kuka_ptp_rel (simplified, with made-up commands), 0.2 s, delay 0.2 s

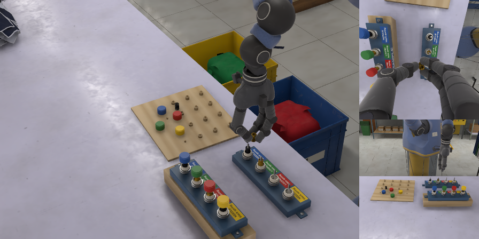R joints -23 135 18 112 -62 32 -4, 659 -489 1092, -1 -1 -100, -77 64 0, 1, tips 0 -12 177, 15 11 178, -15 13 178. Torso joints 626. Base. Camera 1848 -162 2124, -71 -32 -62, -38 92 -4

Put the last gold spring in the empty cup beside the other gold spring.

PTP_REL {A1 -2.48, A2 0.16, A3 0.57, A4 1.23, A5 1.81, A6 -2.33, A7 1.67}
GRIP(0.0)
